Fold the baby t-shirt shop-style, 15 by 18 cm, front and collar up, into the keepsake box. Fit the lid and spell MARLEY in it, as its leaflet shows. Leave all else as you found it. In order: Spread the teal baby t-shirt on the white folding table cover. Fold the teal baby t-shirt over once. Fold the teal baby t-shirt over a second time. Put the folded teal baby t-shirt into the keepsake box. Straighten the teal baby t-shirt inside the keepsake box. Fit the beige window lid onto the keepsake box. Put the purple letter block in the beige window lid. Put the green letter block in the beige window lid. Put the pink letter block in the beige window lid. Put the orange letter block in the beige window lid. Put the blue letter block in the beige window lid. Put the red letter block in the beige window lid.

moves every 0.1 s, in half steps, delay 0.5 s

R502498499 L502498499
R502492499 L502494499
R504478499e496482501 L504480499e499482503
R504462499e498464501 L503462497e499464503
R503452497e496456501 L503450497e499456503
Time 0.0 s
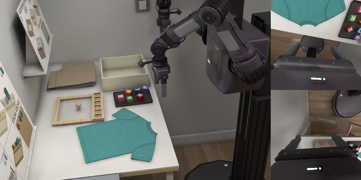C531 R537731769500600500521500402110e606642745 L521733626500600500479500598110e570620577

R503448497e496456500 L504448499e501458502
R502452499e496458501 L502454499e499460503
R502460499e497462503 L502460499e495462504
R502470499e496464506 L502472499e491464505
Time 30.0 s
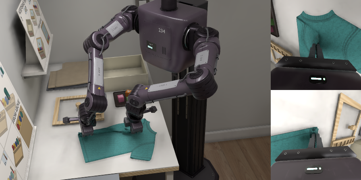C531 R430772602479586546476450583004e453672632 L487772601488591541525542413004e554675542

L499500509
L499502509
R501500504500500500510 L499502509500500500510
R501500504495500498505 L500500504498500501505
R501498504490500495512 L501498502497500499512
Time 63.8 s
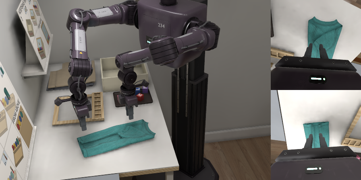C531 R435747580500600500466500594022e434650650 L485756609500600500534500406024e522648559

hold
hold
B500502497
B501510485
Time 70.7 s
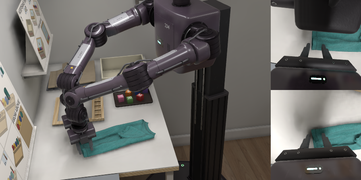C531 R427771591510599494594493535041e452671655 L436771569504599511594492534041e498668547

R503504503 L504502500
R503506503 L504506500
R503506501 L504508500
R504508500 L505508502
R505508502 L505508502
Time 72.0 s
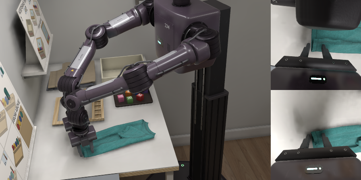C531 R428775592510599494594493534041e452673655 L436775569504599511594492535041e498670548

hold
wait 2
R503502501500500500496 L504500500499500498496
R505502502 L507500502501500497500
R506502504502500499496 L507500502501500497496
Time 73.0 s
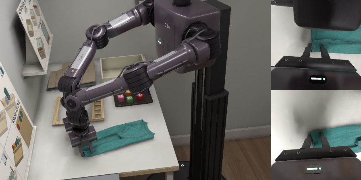C531 R428775592510599494593492535032e453674655 L437775569505599511594492534032e498670548

R508502503501500497500 L508500503501500497500
R506502504501500497496 L508500503501500497496
R507502506501500497500 L510500503501500497500
R507502506502500495495 L507500502503500497495
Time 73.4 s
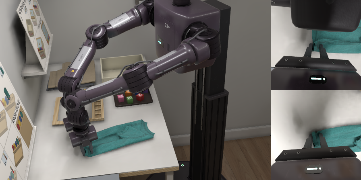C531 R429775592512599495593491535024e453673654 L438775569506599511593490534025e498670548

R508502505 L508500503502500495500
R508502503502500495496 L508500503502500495497
R508502505502500495500 L510500503502500493500
R507502506502500495500 L507500502502500495497
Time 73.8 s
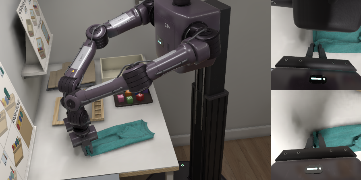C531 R430775592514599496593489535017e453673654 L439775569508599512593488534017e498670549

R506502504
L504500500500500500503e499518513
R506502504502500499497 L504500500499500498497e499520520
R506502504501500497500 L507500502500500496500e494516530
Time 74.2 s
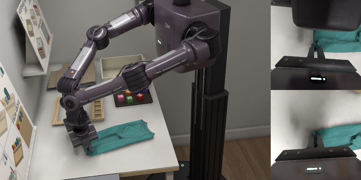C531 R431775592518598497593484534009e454673652 L439775570512598514593484534009e497671551

R506502504502500495500 L507500502502500495500
L505500502501500497497
L507500502
R506502504500500500508
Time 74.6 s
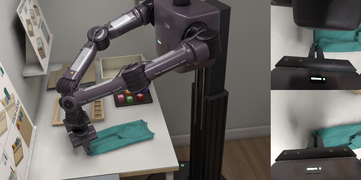C531 R431775593520598498592482534006e455673650 L440775570513598514592482534006e497672553

R506502504500500500490
L507500502500500500490
hold
hold
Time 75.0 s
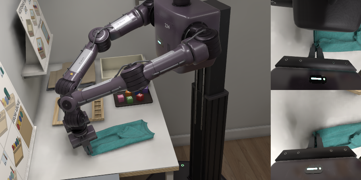C531 R431775593522598499592480534005e456674647 L440775570516598515592480534005e496674557

hold
hold
hold
hold
hold
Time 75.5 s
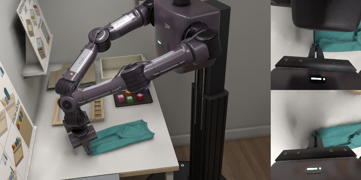C531 R431775593522598499592480534006e456674647 L440775570516598515592480534005e496674556

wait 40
R506498504 L507496502
R506494504499500503500 L507492502
R504490505 L504488500499500503500
R504486505499500503500 L505484502
R506482504499500503500 L507482502499500503500
R508482503499500503500 L509482501499500503500
R508482503499500503500 L510480503500500504500
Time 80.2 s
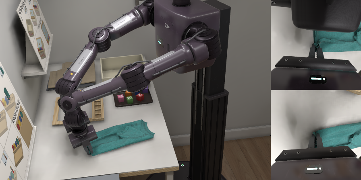C531 R431775593522597499592479534005e456674648 L440775570516598515592480534005e496674556

R510480505498500505500 L511478502500500504500
R511476506 L512478504500500504500
R513474506498500505500 L513476506498500505500
R516474507498500505500 L516474507498500505500
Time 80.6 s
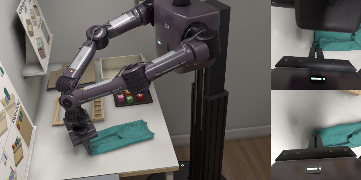C531 R432773593520598498592482534005e453672652 L440773570514598514592482534005e497672552

R518474508498500505500 L520472507498500505500
R521472509498500505500 L523472508498500505500
R525472510498500505500 L524472508500500504500
R528472511498500505500 L527474509500500504500
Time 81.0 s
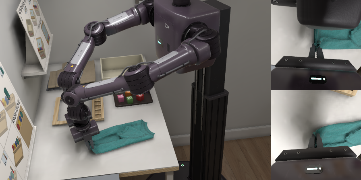C531 R433768594517598497593485534005e451670657 L442768571511598514593485534005e500669544

R530474512498500505500 L530474510498500505500
R531476514498500505500 L532474511498500507500
R533476513498500507500 L533476513498500507500e519480476
R535478512498500507500e496486519 L535478514498500505500e512470482
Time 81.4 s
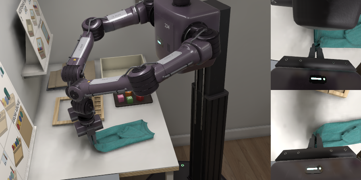C531 R437763595513599495593489535005e448667664 L445763572507599512593489534005e504666537

R537480513498500505500 L537480513498500505500e511480485
R538482515498500505500 L537482513498500505500e515488483
R538484515498500505500 L540482515498500505500e517494483
R541484516498500505500 L540484515498500505500
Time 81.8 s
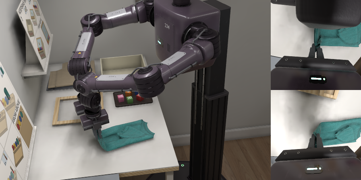C531 R443757597509599493594494535005e446665671 L451757574502599511594494534005e509664530

R541486516498500505500 L541488516498500507500
R541490516498500507500 L541490516498500507500
R540492515498500505500 L540492515498500505500
R525494510499500503500 L525494510
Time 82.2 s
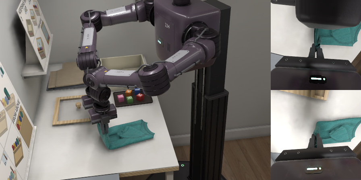C531 R450753600504600491594499535005e445663676 L459753577498600509594499535005e513659525

hold
hold
R500500500
hold
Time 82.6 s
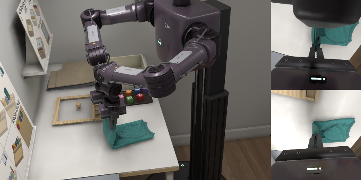C531 R459750603500599490594504535005e445662680 L467750580493599508594504535005e517659521

hold
hold
hold
hold
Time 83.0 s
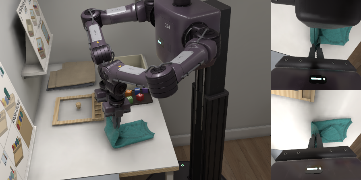C531 R462750604499599489594505535004e445663680 L470750581492599507594505535005e518659521

hold
hold
hold
hold
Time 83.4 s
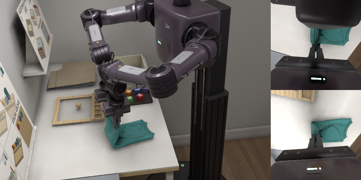C531 R462750604499599489594505535004e445663680 L470750581492599507594505535005e518659521

hold
R505498502499500503500 L505498502
R520498507e499482496 L520498507500500504500
R533496513498500505500e499476496 L535496514498500507500
R543496516498500507500e499488496 L543498518498500507500
R543500518498500507500e500498494 L543500518498500505500
R541504516498500505500 L540502515498500505500
R538506515498500505500 L537504513498502505500
R538508515498500505500 L538508515498502505500
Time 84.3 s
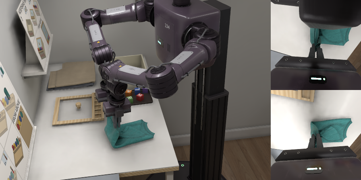C531 R463750605498599489594506534004e445661680 L472750582491599507594506535005e519659520

R538508515498500505500 L536510516498500507500
R535510514497500508500 L535510514498500507500
R533512513497500508500e503494475 L535512512497500508500
R532516511498500505500e503484469 L530514512
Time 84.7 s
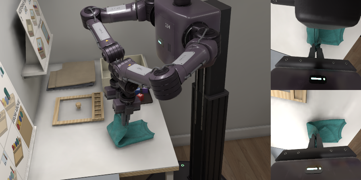C531 R472750608493599487593511534004e445660679 L481750585486599505593511535005e521660518

R528516511498500505500e503496475 L528516513498500505500
R526518511498500505500e507510478 L528520511498500507500
R526520511498500507500e502518478 L525520510498500507500
R523520508498500507500 L523520508498500505500
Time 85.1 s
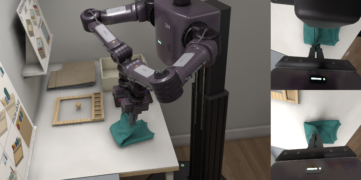C531 R480752611489598485593516534004e445662677 L488752588482598504593516534005e522662518

R520520507498500505500 L518520508498500505500
R516520507498500505500 L516520507498500505500e496512506
R511520506498500505500 L512518504498500505500
R510518505498500505500 L510518505498500505500
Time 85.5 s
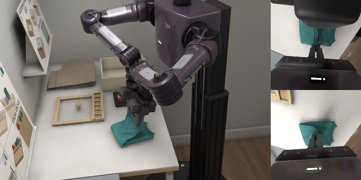C531 R486756613484597483592521534004e446661671 L495756590477597503592521534005e521666519

R508516503498500505500 L508518503498500505500
R506516504 L506516504
R505516502499500503500 L505514502500500504500
R503514503 L505512502
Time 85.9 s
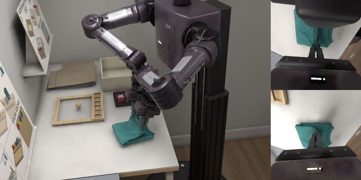C531 R490760615480596482591525533004e447666666 L498760592473596501591525533005e521670520

R503510503499500503500 L503510501499500503500
R503508501 L501510502499500503500
R503508501499500503500 L503508503499500503500
R501506502499500503500 L503504501
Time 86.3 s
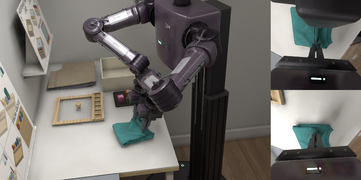C531 R491764615477595481590528533004e448669664 L500764592470596500590528533005e521673521

hold
hold
hold
hold
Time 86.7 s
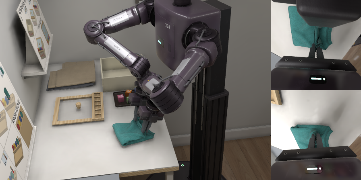C531 R492767615476595480590530533004e449671663 L500767592468595500590530533005e522675521

L501498502
L499498503
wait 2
R503498501
hold
L501500502
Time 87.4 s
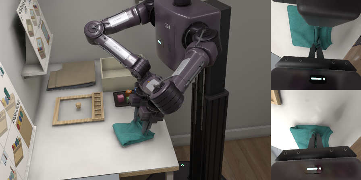C531 R492768615475595479589531533004e449672663 L500768592468595499589531533005e522675521

R501502502 L501502502
R501504502 L501504502
R500504500 L501504502
R500504500 L501504502
R501506502 L500504500
R501506502500500500510 L500504500500500500510
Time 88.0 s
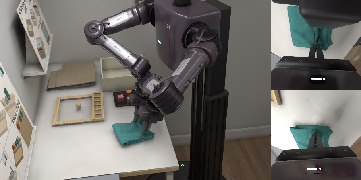C531 R492768615475595479589531533004e449672663 L500768592468595499589531533005e522675521

R501502502500500500505 L501502502500500500504
R503498503500500500511 L503498503500500500511
R505496502 L503496503
R505496502499500498520 L503496503499500498519
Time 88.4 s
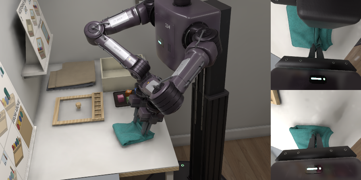C531 R491769615475595479589531533004e449673663 L500769592468595499589531533005e522676521

R505496502501500497500 L503496503
L505496502501500497500
R505498502501500497500 L508498503
R508498503500500496500 L508498503501500497500
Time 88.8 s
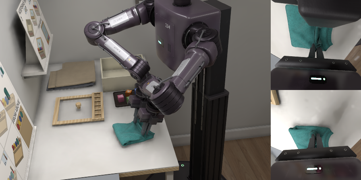C531 R492770615475595480589531533011e449673664 L500770592468595499589530533008e522676521

R512496504502500495500 L511498506502500493500
R515496505503500492500e497492503 L513496506503500492500
R516496507503500490500e497490508 L513496506503500492500
R514496508503500490500 L515496505503500490500
